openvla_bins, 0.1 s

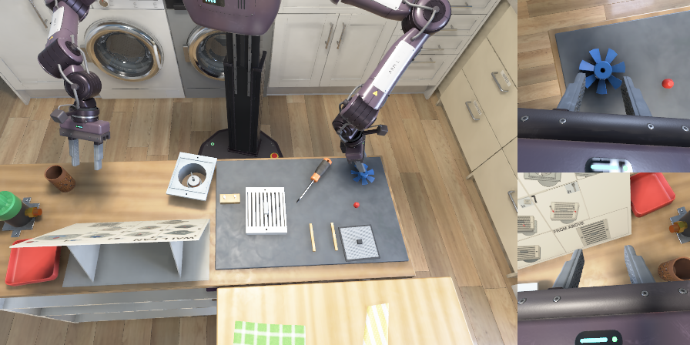R -467 -26 879, -15 92 35, -98 -17 5, 53. L 345 -35 1079, 44 53 72, -21 84 -49, 47. Base. Camera 1000, 4 -49 -87

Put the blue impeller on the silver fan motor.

128 128 128 128 128 128 122 128 128 128 128 128 128 108 128 128 128
